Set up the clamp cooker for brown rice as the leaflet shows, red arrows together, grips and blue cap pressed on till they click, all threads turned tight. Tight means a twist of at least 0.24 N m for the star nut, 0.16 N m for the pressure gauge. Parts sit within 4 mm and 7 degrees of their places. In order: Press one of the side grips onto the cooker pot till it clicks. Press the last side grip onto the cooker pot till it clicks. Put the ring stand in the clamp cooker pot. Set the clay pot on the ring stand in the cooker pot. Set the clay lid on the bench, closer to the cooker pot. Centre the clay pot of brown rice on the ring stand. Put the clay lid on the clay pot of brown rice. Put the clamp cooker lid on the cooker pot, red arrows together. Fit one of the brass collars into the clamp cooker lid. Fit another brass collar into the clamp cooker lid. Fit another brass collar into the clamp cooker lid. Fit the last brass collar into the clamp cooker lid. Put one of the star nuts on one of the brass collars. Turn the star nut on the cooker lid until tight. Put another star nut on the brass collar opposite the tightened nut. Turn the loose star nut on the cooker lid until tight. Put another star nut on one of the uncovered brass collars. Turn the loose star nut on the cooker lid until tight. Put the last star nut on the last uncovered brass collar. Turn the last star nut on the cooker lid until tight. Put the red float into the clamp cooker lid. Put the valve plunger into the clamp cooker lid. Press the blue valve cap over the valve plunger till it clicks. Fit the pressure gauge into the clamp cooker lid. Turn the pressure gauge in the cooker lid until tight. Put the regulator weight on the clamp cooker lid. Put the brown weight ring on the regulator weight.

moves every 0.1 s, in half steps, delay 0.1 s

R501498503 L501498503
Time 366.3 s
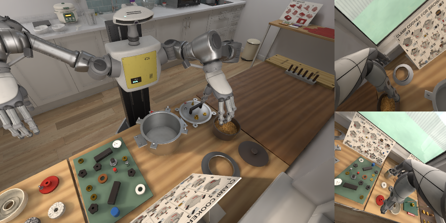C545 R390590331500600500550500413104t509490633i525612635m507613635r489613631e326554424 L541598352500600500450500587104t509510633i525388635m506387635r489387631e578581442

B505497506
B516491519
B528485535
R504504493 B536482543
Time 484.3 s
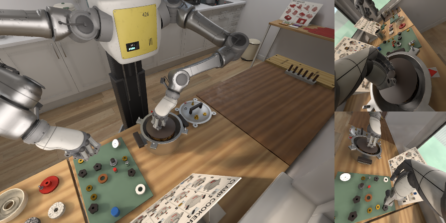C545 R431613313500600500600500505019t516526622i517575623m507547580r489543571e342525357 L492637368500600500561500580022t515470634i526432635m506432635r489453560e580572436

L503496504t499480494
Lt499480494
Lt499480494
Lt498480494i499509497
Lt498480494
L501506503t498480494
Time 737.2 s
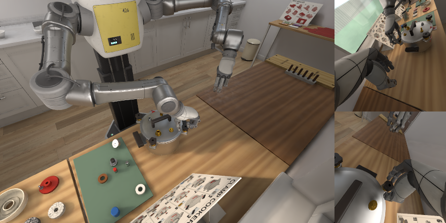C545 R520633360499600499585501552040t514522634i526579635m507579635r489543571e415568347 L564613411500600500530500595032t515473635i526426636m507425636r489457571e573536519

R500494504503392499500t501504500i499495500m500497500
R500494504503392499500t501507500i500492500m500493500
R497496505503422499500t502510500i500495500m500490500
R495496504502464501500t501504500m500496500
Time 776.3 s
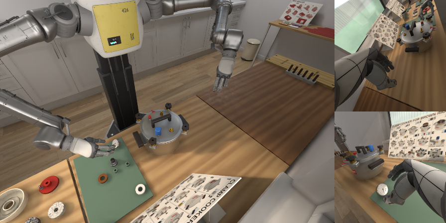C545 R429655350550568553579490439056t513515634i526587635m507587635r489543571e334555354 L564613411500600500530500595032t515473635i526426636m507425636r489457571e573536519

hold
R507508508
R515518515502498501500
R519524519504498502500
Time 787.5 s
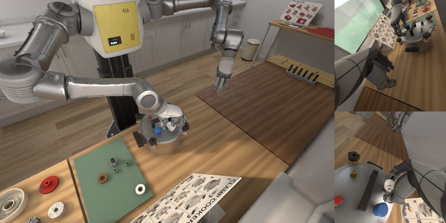C545 R504630359499600499591501542051t513517634i526585635m507585635r489544571e398556341 L564613411500600500530500595032t515473635i526426636m507425636r489457571e573536519

R499494502503408499500
R498496504503402499500
R498496504502394501500
R498496504502390501500t501504500i500496500m500496500
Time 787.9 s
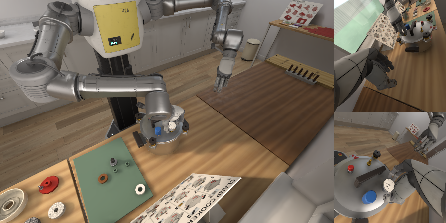C545 R504629359501600499543501590051t513517634i526585635m507585635r489544571e411561344 L564613411500600500530500595032t515473635i526426636m507425636r489457571e573536519

R498496504501390503500t501505500i500495500m500495500e621506549
R498496504501416503500i500495500m500495500
R496494503501458503500t501504500i500495500m500495500
R495496502499518502500t500499500i500495500m500495500
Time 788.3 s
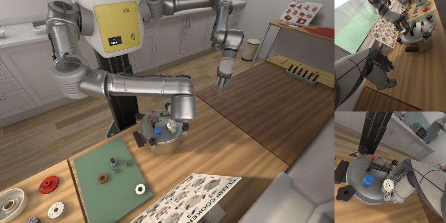C545 R505629359501600501487499599042t514521634i526579635m507579635r489544571e428561351 L564614411500600500530500595032t515473635i526426636m507425636r489457571e573536519

R494496499499574502500t500505499i499498499m500498499e436498471
R492498498499606502500t501514497i499496499m500496498r500500497
R494498499500616500500t502523495i498493498m500493497
R496498500499610497500t501521495i499490498m500491497r500500497e407478471
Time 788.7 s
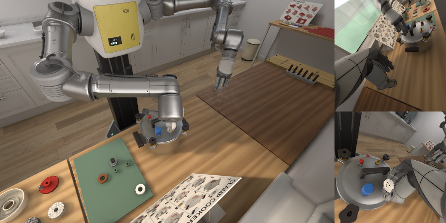C545 R504629359499600499549501587039t514523634i526578635m506578635r489544569e411560344 L564613411500600500530500595032t515473635i526426636m507425636r489457571e573536519

R497496501499600497500t501520496i499489498m500490497r500500497
R496496503500592496500t501520496r500500497
R496496503502588496500t501520496r500500497e447504492
R496496503502586496500t501520495r500501497
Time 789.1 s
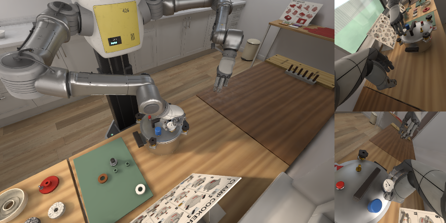C545 R504629359499600499590502544038t514523634i526578635m507577635r489544566e400555341 L564613412500600500530500595032t515473635i526426636m507425636r489457571e573536519

R495498504499588497500t501520495i498489498m500490497r500501497
R495498504499600497500t501520495r500501497
R498498504499612497500t501520495
R498496504499618497500t501520496r500501498
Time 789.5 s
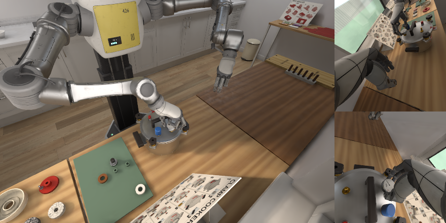C545 R504629359499600501595501468038t514524634i526578635m507577635r489545562e394570343 L564613411500600500530500595032t515473635i526426636m507425636r489457571e573536519

R498496504498618499500t501520496
R501496503497618501500t501520496r500502499
R501496503497606501500t500513497i499492498m500493498r500501500e594544541
R499496502497570501500t500504499i500499500m500499500r500499500
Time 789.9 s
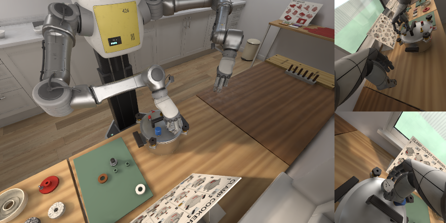C545 R504629359500600502542501409038t514523634i526578635m507577635r489547560e409583350 L564613411500600500530500595032t515473635i526426636m507425636r489457571e573536519

R499496502497534501500t500500499i500501500m500501500r500499501
Ri500501500m500501500
Rt500501500i500502500m500501500
Rt500499500m500501500
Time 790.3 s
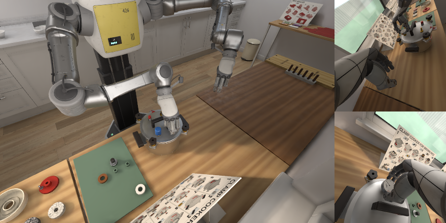C545 R504629359500600501529501404042t514521634i526580635m507579636r489546561e413585352 L564613411500600500530500595032t515473635i526426636m507425636r489457571e573536519

R497498501t500497500i500504500m500504499
Rt499495500i500504500m500506499r500499504
Rt499496500m500504500r500499506
R496498500500486500500t500498500r500498507
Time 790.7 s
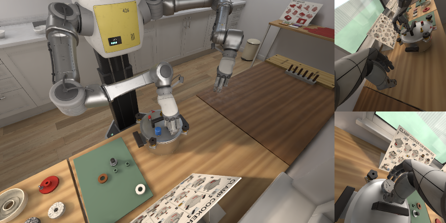C545 R504629359500600500529500404051t513517634i526584636m507585635r489545565e413585352 L564614411500600500530500595032t515473635i526426636m507425636r489457571e573536519

R496498500500446500500r500499506
R496498498500406500500t500501500e425458462
R496498498501386498500
R496496500501382498500r500500501e423438466
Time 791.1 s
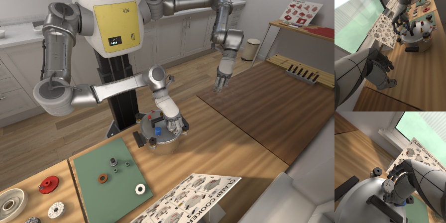C545 R504629359498600500575501434051t513517634i526584635m507585635r489544570e401578346 L564613411500600500530500595032t515473635i526426636m507425636r489457571e573536519

R496496503502382496500
R497496501504386497500
R498496499504400497500e501402480
R498494499504414497500
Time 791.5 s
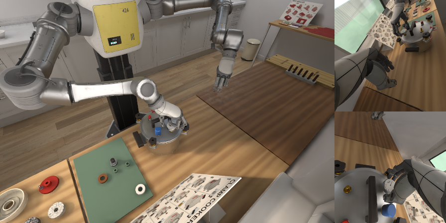C545 R504630359498600499600502508051t513518634i526584635m507585635r489543571e394561341 L564613411500600500530500595032t515473635i526426636m507425636r489457571e573536519

R499494497502420496500
R499494497501420498500e546476504
R499494502503420499500e544532510
R497496505502412501500
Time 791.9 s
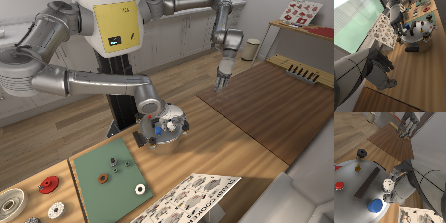C545 R504629358500600499580501560050t513518634i526584635m507585635r489543571e401555341 L564613411500600500530500595032t515473635i526426636m507425636r489457571e573536519

R498496504502400501500
R500496504502388501500t500503500i499496500m500497500
R499496506504382502500t501505500i499495500m500495500
R499496506501402503500i500495500m500495500
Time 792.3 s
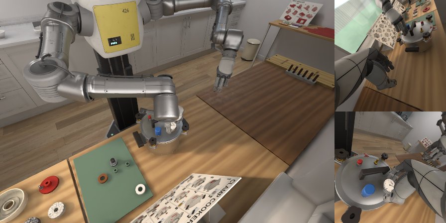C545 R504629359501600500515500599045t514520634i525581636m507582635r489543571e419562347 L564614411500600500530500595032t515473635i526426636m507425636r489457571e573536519

R498496504501448503500t501504500i500495500m500495500
R496498503499504502500t500499500i500495500m500495500e512496504
R496498500499562502500t500503500i500498500m500499500e450494478
R494498499499600502500t501512498i499495499m500496499r500500498
